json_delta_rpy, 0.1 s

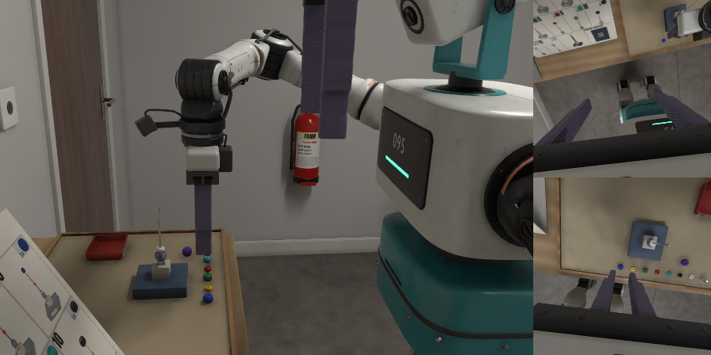R 419 -101 118, 1 0 -100, 7 -100 0, 27. L 277 127 370, 0 0 -100, 0 -100 0, 128. Base. Camera 361 628 453, -5 -95 -29, -100 5 2

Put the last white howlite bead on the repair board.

{"right": {"position": {"x": 11.0, "y": -7.1, "z": 18.7}, "grip": 0.18}}
